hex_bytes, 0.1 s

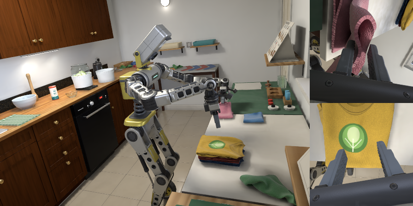R 246 499 1078, 14 99 -2, -12 0 -99, 50. L 431 618 1669, -31 56 -77, -21 -83 -52, 22. Base. Camera 1501, -4 31 95, 99 14 0

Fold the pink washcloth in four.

8008008008008008008C37FF7EC811800800800CC2800800800
